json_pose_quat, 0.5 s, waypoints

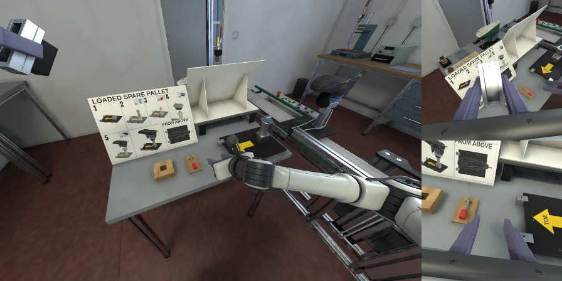R 530 -62 87, 74 27 -62, 34 -94 -1, 50. L 466 296 481, 77 -28 -57, -34 -94 0, 40. Base. Head -5 41. Camera 154 -7 521, 75 -6 -66, -8 -100 0
{"right": {"position": [0.530, -0.062, 0.087], "rotation": [0.079, -0.887, -0.155, -0.428], "gripper": 0.050}, "left": {"position": [0.466, 0.296, 0.481], "rotation": [0.080, 0.874, -0.152, 0.455], "gripper": 0.040}, "base": [0.000, 0.000, 0.000], "head": [-0.080, 0.720]}

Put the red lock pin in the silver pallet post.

{"right": {"position": [0.507, 0.019, 0.060], "rotation": [0.071, -0.891, -0.141, -0.425]}, "left": {"position": [0.466, 0.296, 0.482], "rotation": [0.080, 0.873, -0.152, 0.456], "gripper": 0.030}}
